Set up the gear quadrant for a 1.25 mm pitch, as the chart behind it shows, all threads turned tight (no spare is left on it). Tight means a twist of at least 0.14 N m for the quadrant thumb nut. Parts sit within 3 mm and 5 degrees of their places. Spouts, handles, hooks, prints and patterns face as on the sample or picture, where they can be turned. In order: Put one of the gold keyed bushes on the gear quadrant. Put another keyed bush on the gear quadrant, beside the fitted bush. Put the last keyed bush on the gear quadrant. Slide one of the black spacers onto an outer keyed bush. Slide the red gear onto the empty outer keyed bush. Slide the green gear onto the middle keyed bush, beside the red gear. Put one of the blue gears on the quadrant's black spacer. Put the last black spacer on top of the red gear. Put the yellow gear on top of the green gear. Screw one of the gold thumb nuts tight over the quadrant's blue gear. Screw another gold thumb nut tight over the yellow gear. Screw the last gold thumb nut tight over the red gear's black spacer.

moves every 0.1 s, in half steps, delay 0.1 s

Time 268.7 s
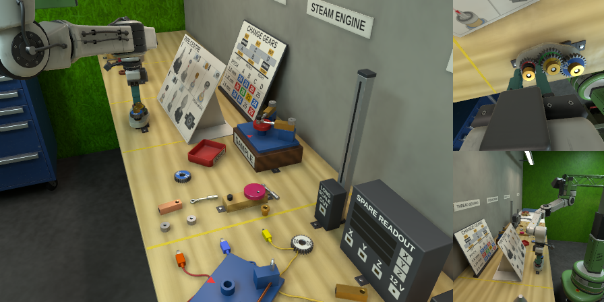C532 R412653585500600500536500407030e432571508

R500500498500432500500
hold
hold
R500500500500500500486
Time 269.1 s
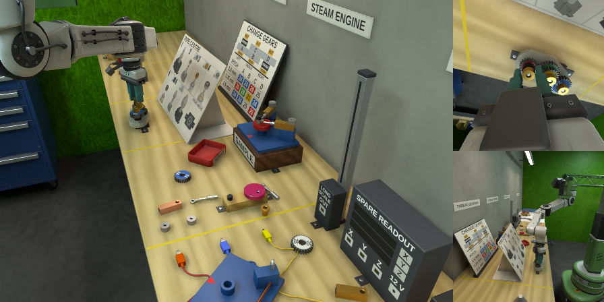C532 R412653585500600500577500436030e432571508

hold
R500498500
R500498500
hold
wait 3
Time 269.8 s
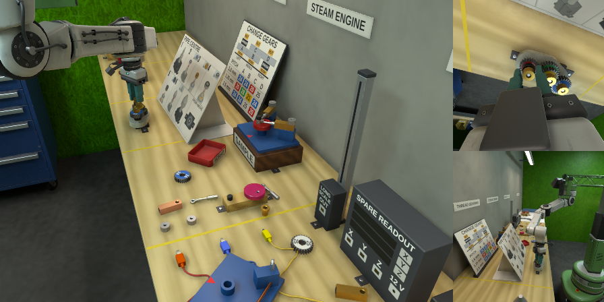C532 R412653585500600500577500436024e432571508

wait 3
R500500500500500500490
hold
hold
R500500500500544500500
R500500500500590500500
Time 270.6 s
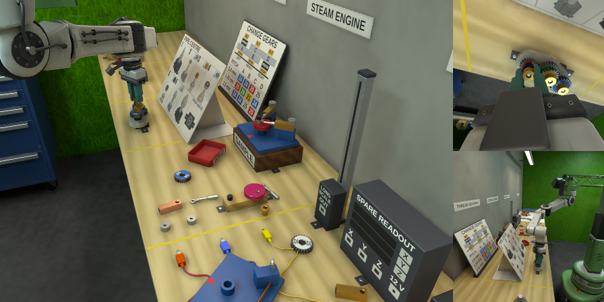C532 R412653585500600500569500428023e432571508

R500500500500608500500
R500500500500608500500
R500500500500608500500
R500500500500608500500
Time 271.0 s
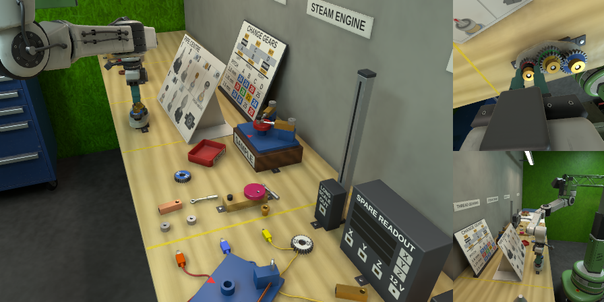C532 R412653585500600500497500400023e432571508

R500500500500610500500
R500500500500610500500
R500500500500608500500
R500500500500608500500
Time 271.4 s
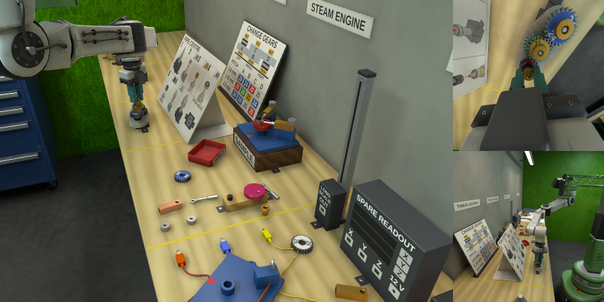C532 R412653585500600500427500432023e432571508

R500498500500610500500
R500498500500610500500
R500498500500608500500
R500498500500608500500
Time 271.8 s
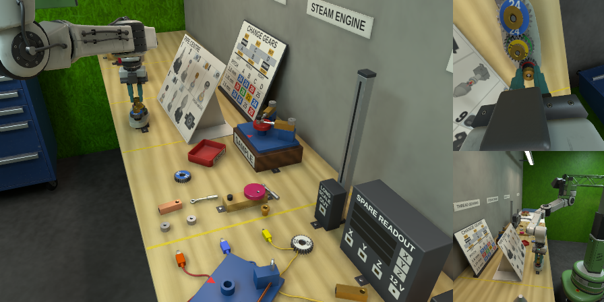C532 R412653585500600500400500505023e432571508

R500498500500610500500
R500498500500610500500
R500498500500608500500
R500498500500608500500
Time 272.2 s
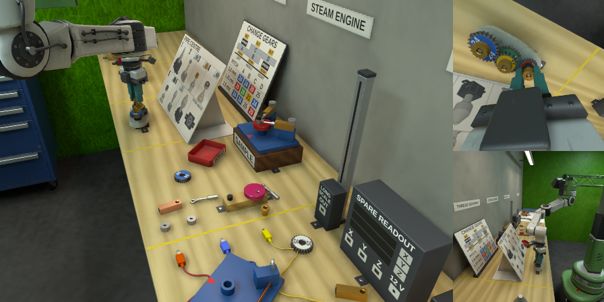C532 R412653585500600500427500568023e432571508

R500498500500608500500
R500498500500606500500
R500498500500592500500
R500498500500576500500
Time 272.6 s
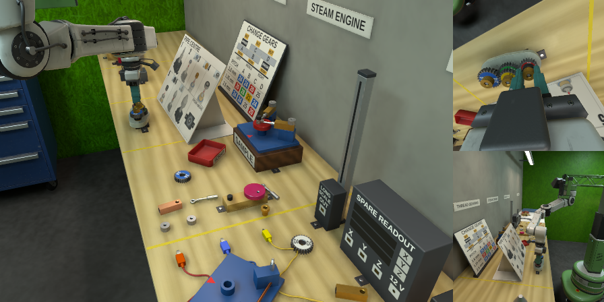C532 R412653585500600500502500600023e432571508

R500498500500570500500
R500498500500564500500
R500498500500540500500
R500498500500516500500
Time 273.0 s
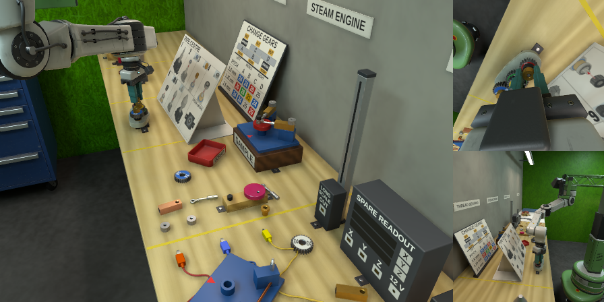C532 R412653585500600500540500592024e432571508

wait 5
R500496500
hold
hold
R500496500500502500510
R500496500500502500508
hold
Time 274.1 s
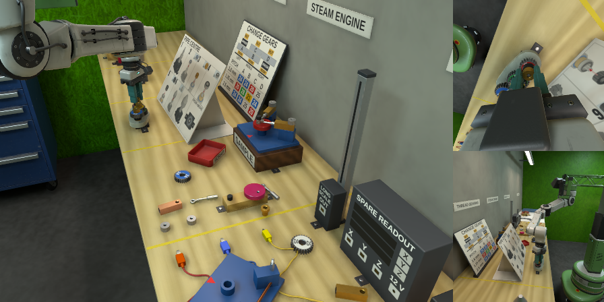C532 R412653585500600500543500591024e432571508

hold
hold
hold
hold
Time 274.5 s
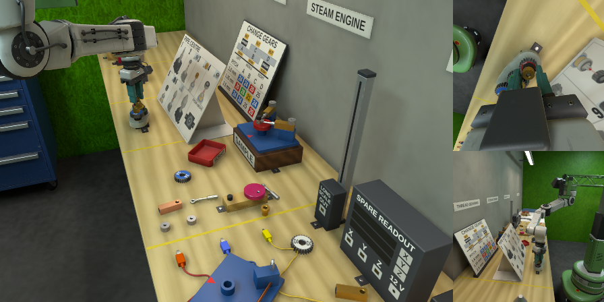C532 R412653585500600500543500590032e432571508

R500500500
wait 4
R500488500
R500472500500500500540
R500450498500500500540
R495434497500500500540
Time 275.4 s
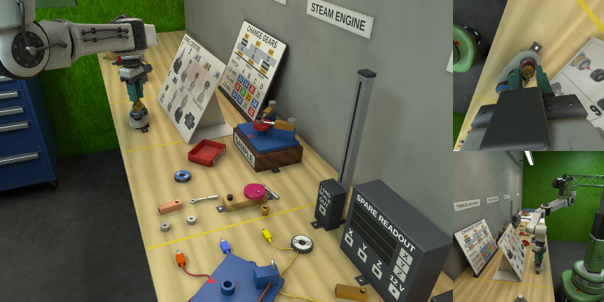C532 R412649585500600500543500590032e434568508

R481422495500500500540
R466422489500500500540
R457430484500500500540
R455444482498500500538
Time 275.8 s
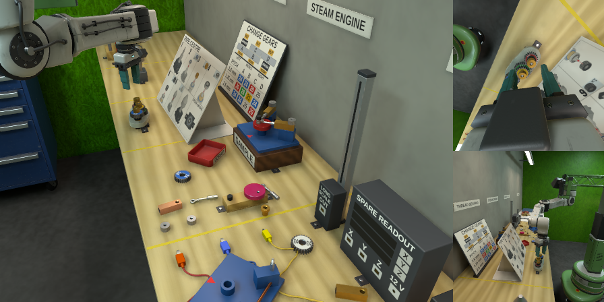C532 R408633583500600500543499590060e438558508

R464460485e498482502
R475474491e500494498
R487486496
hold
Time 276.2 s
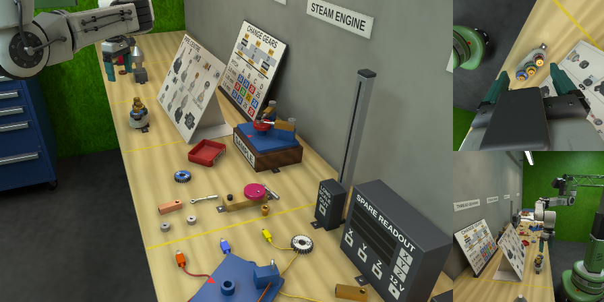C532 R401626581500600500543500590094e438555508

hold
hold
hold
hold
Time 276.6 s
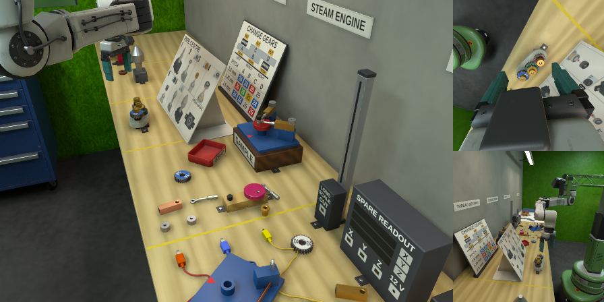C532 R401625581500600499543500590094e438555508

hold
hold
hold
hold
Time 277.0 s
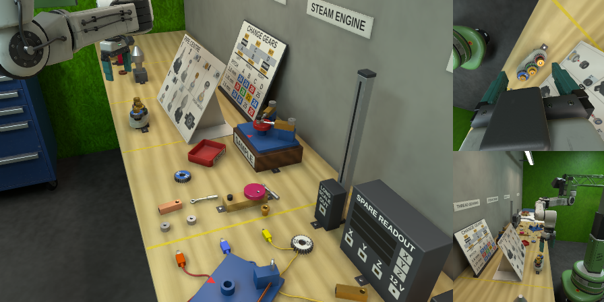C532 R401625581500600499543500590094e438555508

done
